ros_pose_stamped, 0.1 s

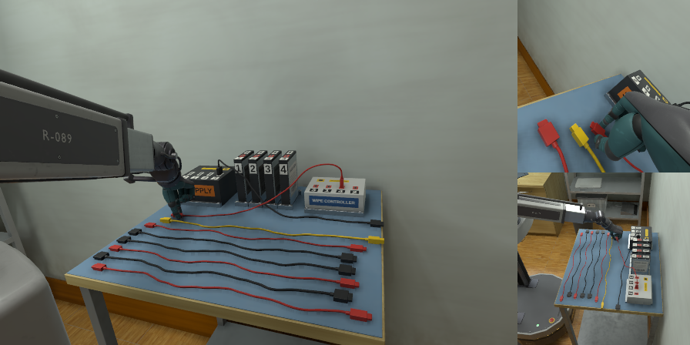R 675 198 15, 0 -1 -100, 95 32 -1, 0, tips 14 36 122, 16 63 122, 7 33 75, -8 29 69, -17 31 61. Base. Camera 1 -329 386, 88 35 -31, 34 -94 -9
pose: {position: {x: 0.6753, y: 0.1981, z: 0.0152}, orientation: {x: 0.582, y: 0.813, z: -0.006, w: 0.002}}
gripper: {position: 0.0000}
thumb: {thumb_x: 0.0137, thumb_y: 0.0364, thumb_z: 0.1219}
index: {index_x: 0.0160, index_y: 0.0630, index_z: 0.1224}
middle: {middle_x: 0.0066, middle_y: 0.0332, middle_z: 0.0753}
ring: {ring_x: -0.0082, ring_y: 0.0292, ring_z: 0.0691}
little: {little_x: -0.0169, little_y: 0.0306, little_z: 0.0606}
base: {forward: 0.0000, left: 0.0000, turn_left: 0.000}

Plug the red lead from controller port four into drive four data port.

pose: {position: {x: 0.6753, y: 0.1971, z: 0.0144}, orientation: {x: 0.580, y: 0.811, z: 0.047, w: -0.062}}
gripper: {position: 0.0003}
thumb: {thumb_x: 0.0147, thumb_y: 0.0443, thumb_z: 0.1189}
index: {index_x: 0.0160, index_y: 0.0550, index_z: 0.1204}
middle: {middle_x: 0.0066, middle_y: 0.0322, middle_z: 0.0720}
ring: {ring_x: -0.0082, ring_y: 0.0291, ring_z: 0.0656}
little: {little_x: -0.0158, little_y: 0.0306, little_z: 0.0589}
base: {forward: 0.0002, left: 0.0000, turn_left: 0.000}
